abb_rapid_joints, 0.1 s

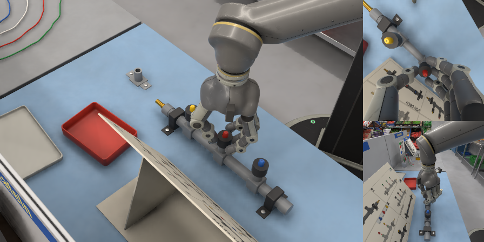R joints -6 67 -61 85 39 78 160, 604 -316 97, 0 0 -100, -37 93 0, 27, tips 0 -22 175, 30 15 175, 0 28 179, -30 15 175. Torso joints 857. Camera 1212 -144 865, -60 -27 -76, -43 90 3
MoveAbsJ [-6.1,66.6,-60.6,84.7,39.2,77.9,160.0], vmax, fine, tool0;
g_MoveTo 26.7;
Set_thumb [0.0,-22.3,175.2];
Set_index [30.3,14.7,175.3];
Set_middle [0.0,27.8,179.1];
Set_ring [-30.3,14.9,175.4];
Set_torso [856.9];

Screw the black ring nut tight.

MoveAbsJ [-7.0,66.7,-61.7,85.8,40.1,77.7,162.9], vmax, fine, tool0;
g_MoveTo 12.0;
Set_thumb [0.0,-10.5,170.9];
Set_index [30.3,14.4,175.2];
Set_middle [0.0,11.6,174.7];
Set_ring [-30.3,14.6,175.3];
